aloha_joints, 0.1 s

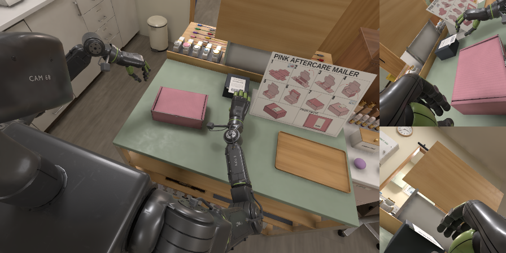R joints 23 32 -31 83 -82 -17 119, 659 -248 939, 86 9 -49, 49 6 87, 31, tips 15 23 124, 21 70 125, 4 70 125, -12 70 121, -27 72 109. L joints 48 41 -33 100 72 -72 -14, 538 162 1014, 11 -13 -98, -62 76 -18, 10, tips 15 -34 124, 21 -60 126, 4 -59 125, -13 -60 122, -28 -63 109. Torso joints 455. Base. Camera 23 -218 1580, 53 15 -83, 35 -94 5
[0.843, 0.711, -0.580, 1.738, 1.259, -1.254, -0.247, 0.11, 0.015, -0.034, 0.124, 0.021, -0.060, 0.126, 0.004, -0.059, 0.125, -0.013, -0.060, 0.122, -0.028, -0.063, 0.109, 0.398, 0.565, -0.540, 1.441, -1.433, -0.304, 2.084, 0.32, 0.015, 0.023, 0.124, 0.021, 0.070, 0.125, 0.004, 0.070, 0.125, -0.012, 0.070, 0.121, -0.027, 0.072, 0.109, 0.455, 0.000, 0.000, 0.000]

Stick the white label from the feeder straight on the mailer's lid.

[0.844, 0.711, -0.580, 1.736, 1.260, -1.254, -0.248, 0.11, 0.015, -0.034, 0.124, 0.021, -0.060, 0.126, 0.004, -0.059, 0.125, -0.013, -0.060, 0.122, -0.028, -0.063, 0.109, 0.403, 0.561, -0.542, 1.438, -1.429, -0.304, 2.077, 0.32, 0.015, 0.024, 0.124, 0.021, 0.069, 0.125, 0.004, 0.069, 0.125, -0.013, 0.070, 0.121, -0.027, 0.072, 0.109, 0.455, 0.000, 0.000, 0.000]
